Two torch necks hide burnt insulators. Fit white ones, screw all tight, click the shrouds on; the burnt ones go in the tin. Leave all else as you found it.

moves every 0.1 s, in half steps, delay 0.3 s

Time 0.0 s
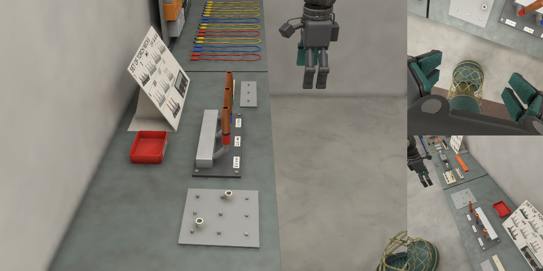C535 R556619476500600500507500600112e637547563

hold
B505500504
B518500513
B533501524
R488506497 B544501533
B547501534
R503498497 B542501530
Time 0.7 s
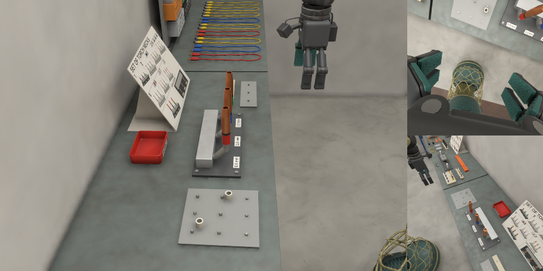C535 R549618471500600500503500600111e627547560

B529501521
B513500510
R507494504
hold
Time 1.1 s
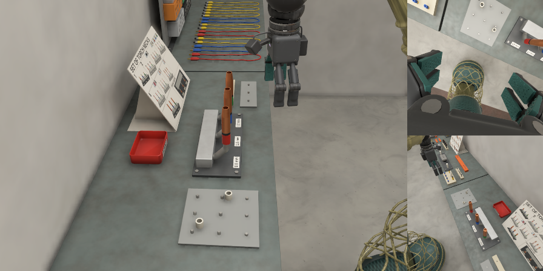C535 R532619456501600500495500600111e603547552

hold
hold
hold
R504498499
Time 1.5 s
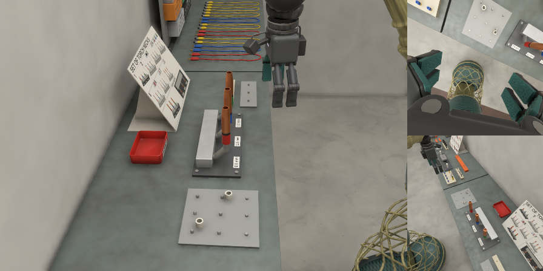C535 R532619456500600500494500600111e602547552

hold
hold
hold
R496504514500500500460
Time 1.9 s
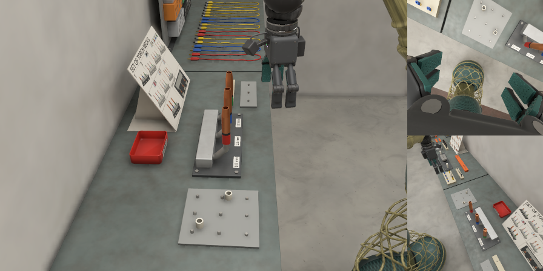C535 R533619456500600500494500600111e602547552

R487510532500500500460
R477520556500502500460
R469526577500502500460e496514555
R465530592500502500477e495520567
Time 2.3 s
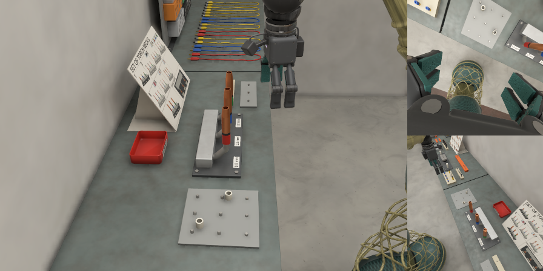C535 R531620459500600500494500600098e602547555

R460534603e496524571
R458536605e496526569
R458536605500502500500e497526567
R458538605e497528565
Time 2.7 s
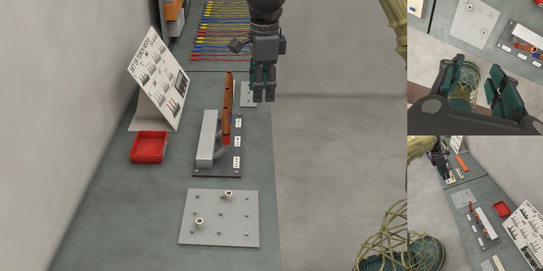C535 R524627478500600500496500600050e601551568

R458542603501502502500e496530561
R459550599e495532557
R463556594502502501500e492532554
R468562581e491532543
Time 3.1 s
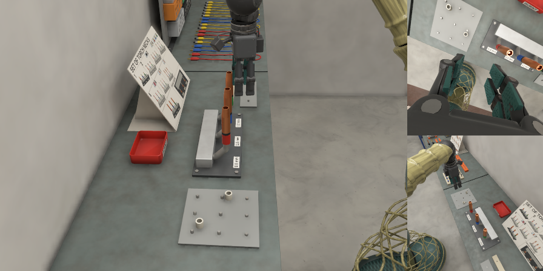C535 R514635500500600499497501600050e600558582

R475562562502502501500e489528532
R486554536
R494540515
R499520502
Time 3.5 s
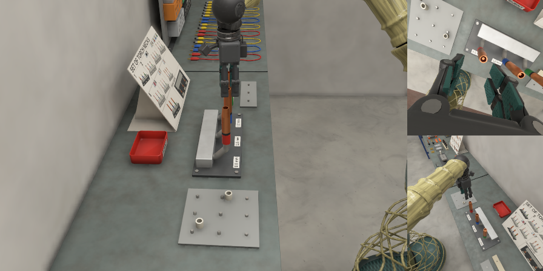C535 R507648518500600500498500600050e598565592

hold
hold
hold
hold
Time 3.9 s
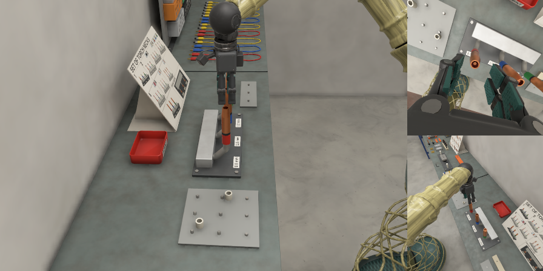C535 R506654520500600500498500600050e596566593

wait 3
R497514497
R497532497
R497554497e482516504
R498566499e478522507
R500570500
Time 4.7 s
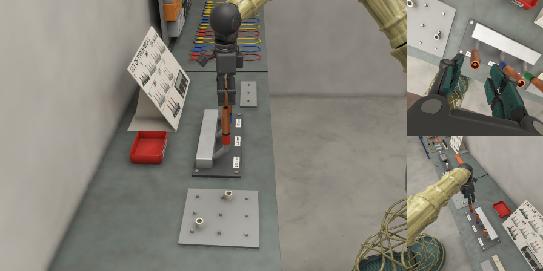C535 R505657520500600500499500600050e595567593

R501564498
R501550498
R502532499
R502516501
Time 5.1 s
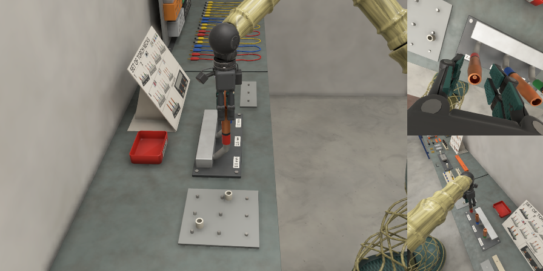C535 R505672520500600501499499600050e590571592

hold
hold
hold
R501500498498500499460
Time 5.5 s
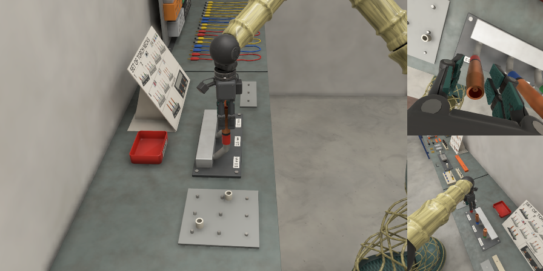C535 R505676520500600500499500600050e589572592

R501500498498500499460
R500500500500500500460
R501498498500500500474
hold
hold
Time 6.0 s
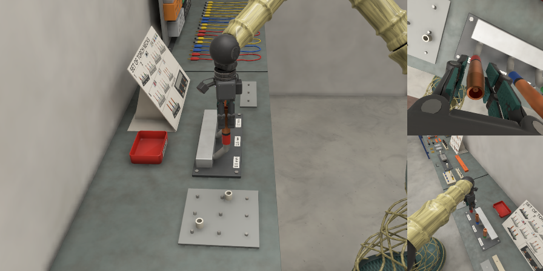C535 R505676520500600500499500600025e589572592

hold
hold
hold
R500488500
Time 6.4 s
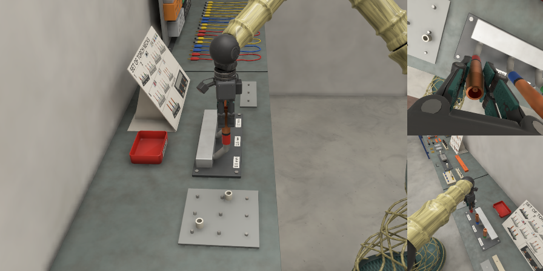C535 R505676520500600500499500600024e589572592

R500478500e507498506
R501476498
R500478500
R500484500
hold
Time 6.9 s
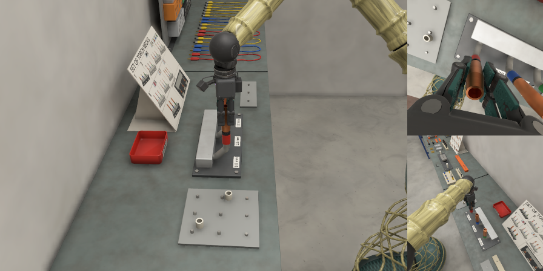C535 R505673520500600500498500600024e590572593

hold
hold
R501484498
R501466498
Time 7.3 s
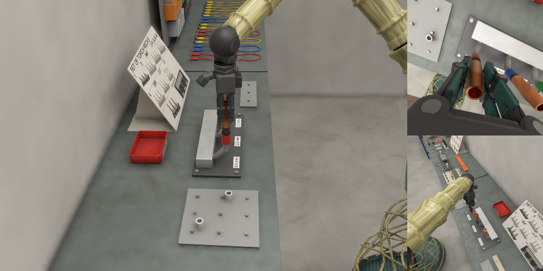C535 R505671520500600500499500600024e591571593

R501450498e516488502
R502440501e518486503
R500428500e521482499
R499420496500504500500e520480495
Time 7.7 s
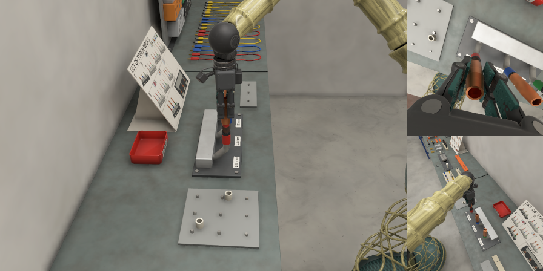C535 R505666520500600500498500600024e592570593

R495430486502512501500
R488452476500522500500
R478482459500536500500
R470508442500548500500e473484431
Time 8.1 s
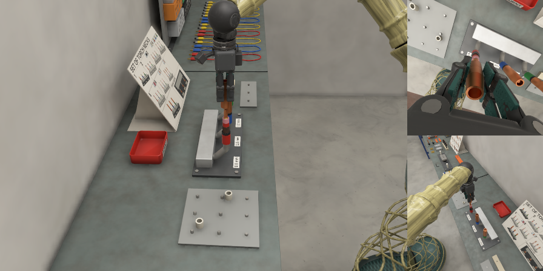C535 R505650519500600500503500600024e597565592

R463536428500554500500e458492416
R459556421500556500500e450498406
R457572418500556500500e447506401
R457576420499556502500e449514404
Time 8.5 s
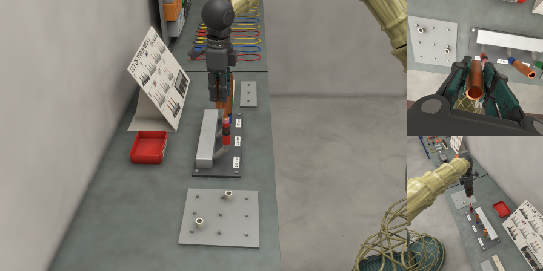C535 R499650507500600500534500594024e592562577

R460580423499556502500e450518406
R461584428499556502500e453524405
R463588430499556502500e454530407
R465592435499556502500
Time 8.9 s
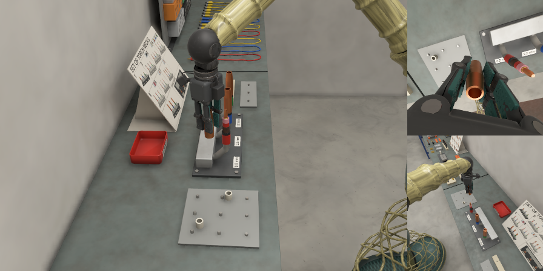C535 R490666490501600501570499572024e580564556

R470596442498554501500
R476598450499550502500e460544425
R483596464499540502500
R489586479499526502500
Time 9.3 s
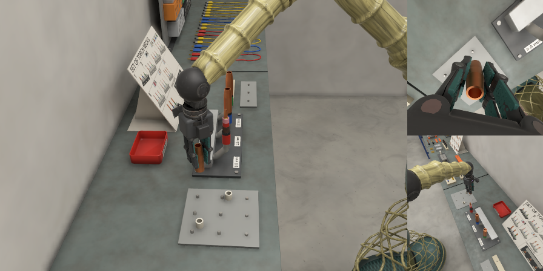C535 R483686476501600500593499537024e571572535

R496566491
R501544498499504502500
R501528502
R501518502
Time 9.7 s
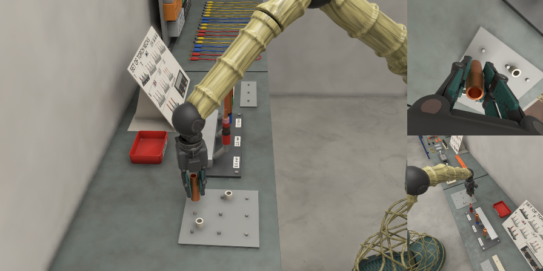C535 R480704470500600500599500517024e564581525

R500510500
hold
hold
R500502500500500500517
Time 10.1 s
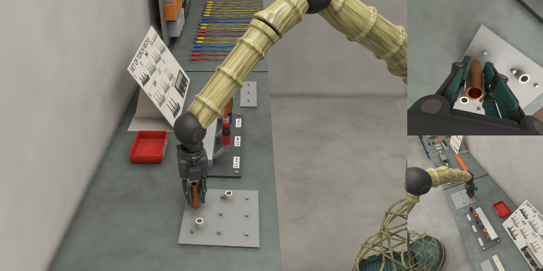C535 R480708471500600500599500517024e563582524

R500498500
hold
hold
hold
hold
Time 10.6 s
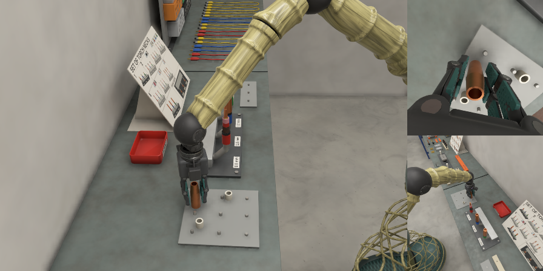C535 R480708471500600500599500517042e563582524

hold
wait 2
R500482500e503494511
R500460500
R500428500
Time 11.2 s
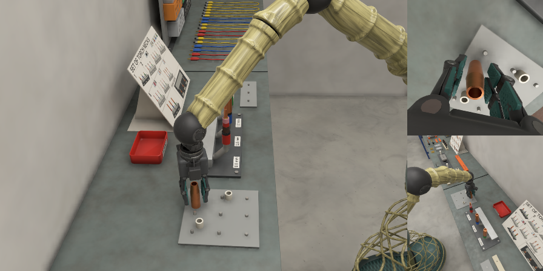C535 R480708471500600500599500517042e563582524

R502406501
R506390508500502500500e538452522
R513386522501508498500e544448530
R523392545501516498500e554440537
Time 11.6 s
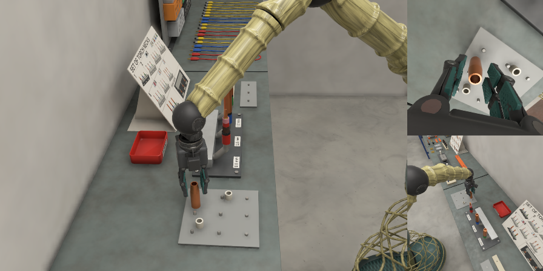C535 R480695471500600500599500517042e568576526

R535402565500524500500e563436542
R545416582500528500500e570436549
R550428592501530498500e573440552
R553440599501532498500e573446554
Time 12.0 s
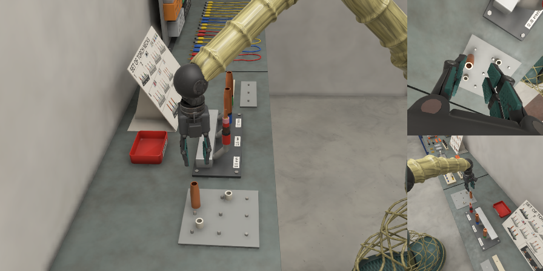C535 R485672480499600500600501506042e579563534

R554448599501530498500e573452554
R556458602501530498500e571456552
R553472599501530498500e565464544
R543496582501528498500e548476531
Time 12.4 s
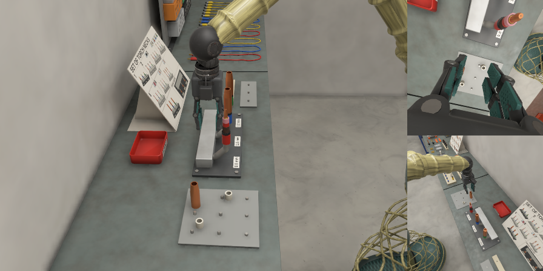C535 R495658500499600499599501483042e595551547

R532520560502524499500e526488517
R518550534502516499500e499502504
R507574514e476514496
R501582504e467518493
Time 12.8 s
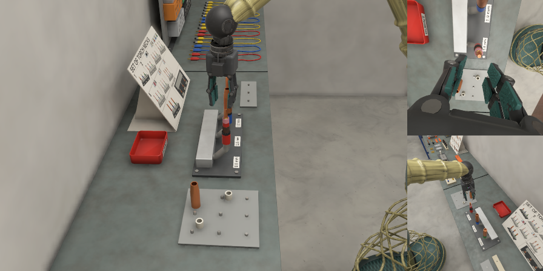C535 R504656518499600499593500464042e606545555

R500574500e467518493
R502554501
R502536499
R501518498
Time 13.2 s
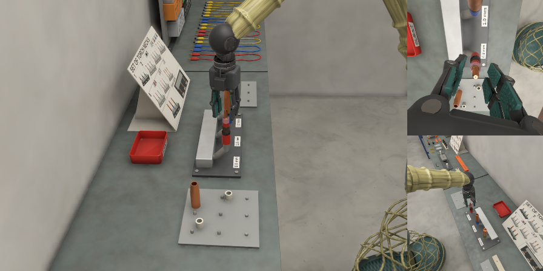C535 R505672520500600500592500461042e600548554

hold
R500498500
hold
hold
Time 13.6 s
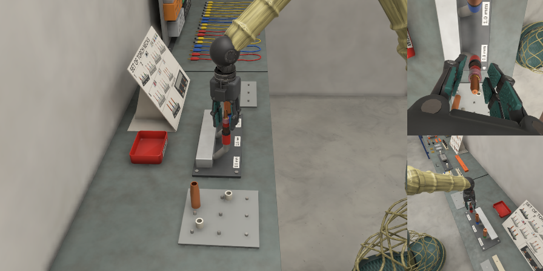C535 R505677520500600500592500461042e598550553

hold
R500500500500500500460
R500500500500500500460
R500500500500500500460
R500500500500500500472
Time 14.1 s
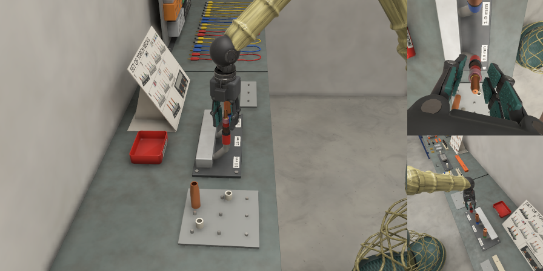C535 R505677520500600500592500461041e598550553

hold
hold
hold
hold
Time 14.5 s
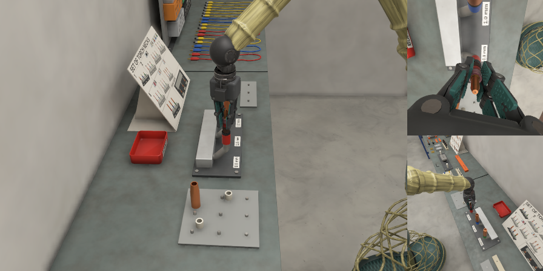C535 R505677520500600500592500461016e598550553

R500498500500478500500
R500498500500452500500e495512542
R500500500500426500500
R501500498500406500500e487532581
R501500498500394500500
R501500498498392499500e484542585
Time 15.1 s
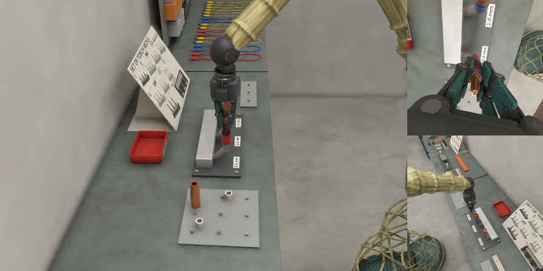C535 R505677520500600500599500484016e597552560

R501500498498394499500e482546582
R501500498498394499500
R501500498498394499500e483550572
R501500498498394499500
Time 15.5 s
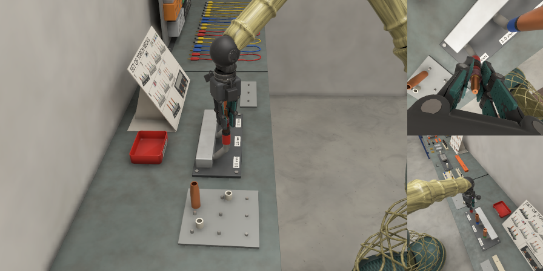C535 R505677520500600501587500550016e594558573

R501500498498394499500e484552562
R501500498500394500500
R501500498500394500500e485552550
R499500498500394500500
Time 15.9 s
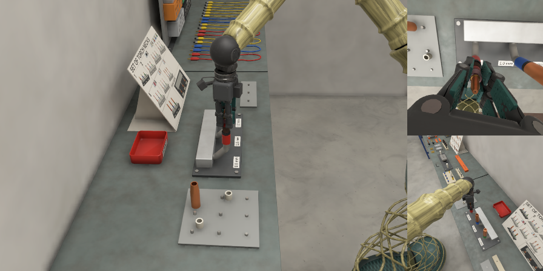C535 R505677520500600500516500599016e589570591

R499500498500394500500e485548540
R499500498500394500500
R498500499500394500500e487544534
R498500499500394500500
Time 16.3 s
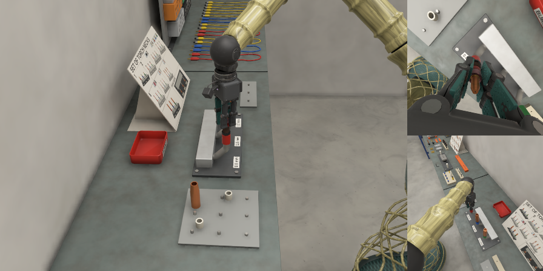C535 R505677520500600500441500581016e586581600

R498500499500394500500e487542526
R499500498500394500500
R499500498500392500500e490538522
R499500498500394500500
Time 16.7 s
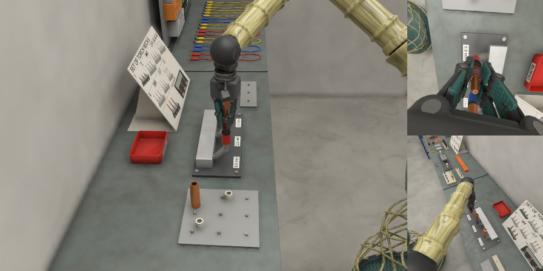C535 R505677520500600500401500515016e583590606

R498498499499394502500e491534518
R498498499499394502500
R498498499501394502500e492532514
R499498498499392502500
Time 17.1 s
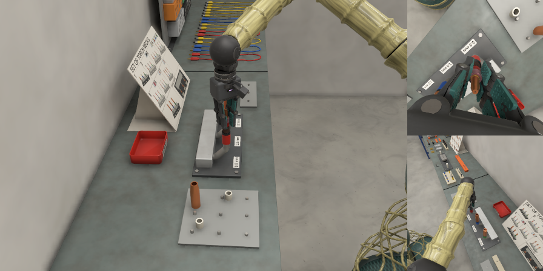C535 R505677520501600500420500440016e581597610

R499498498499394502500e493530513
R498498499499400502500
R498498499499438502500
R498498499499478502500
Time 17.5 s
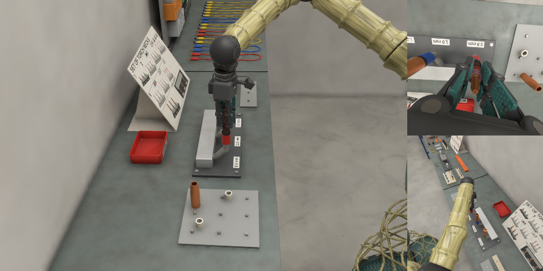C535 R505677520501600500487500401016e579604613

R498498499499496502500
hold
hold
R501498498499524502512
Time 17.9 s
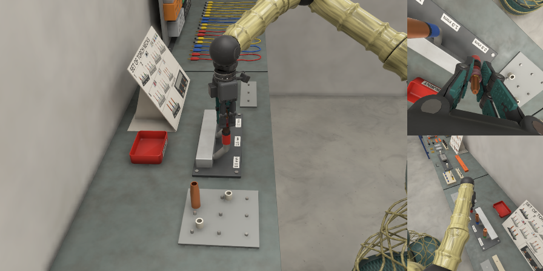C535 R505677520501600500525500403016e579605613

R501498498499550502500e504492499
R502500499500576500500
R502502499500596500500e506476491
R501498498500606500500
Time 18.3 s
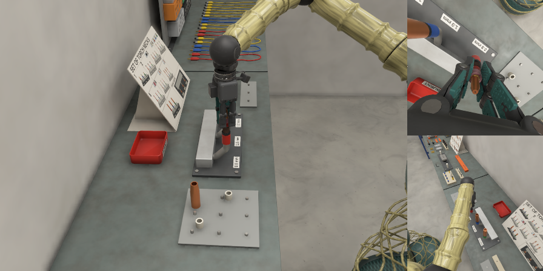C535 R505677520500600500514500401026e579604613

R501498498500608500500e507470487
R501500498500606500500
R501500498498606499500e508470486
R501498498500606500500
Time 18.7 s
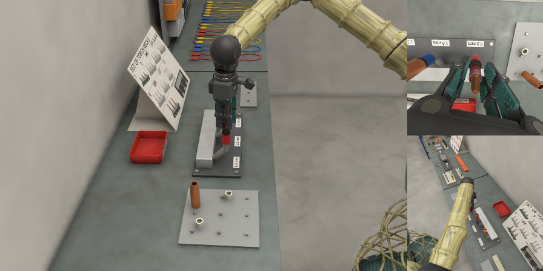C535 R505677520500600500447500416028e581598611

R500498500500606500500e511466482
R500498500500608500500
R501500498500606500500e510464478
R499498498500608500500
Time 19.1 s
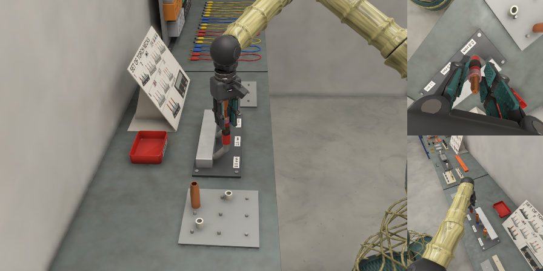C535 R505677520500600500402500479028e583591607

R501500498498610499500e512460470
R500498500500610500500e513458468
R500498500500612500500
R501498498500612500500e513452458
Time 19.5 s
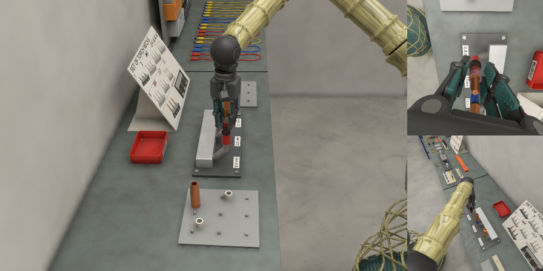C535 R505677520500600500417500556028e585583602

R501498498500612500500
R500498500500612500500e515452450
R500498500500612500500
R501500498498612499500e515454442
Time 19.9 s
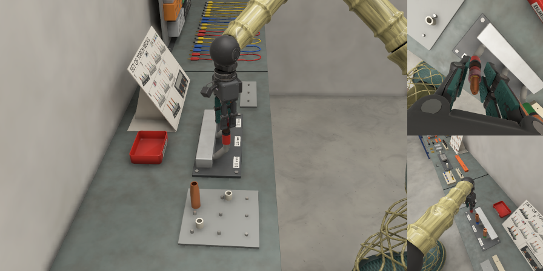C535 R505677520500600500486500599028e589572593

R501498498500612500500
R502498499500610500500e516454430
R501498498500610500500
R500500500500612500500e515460421
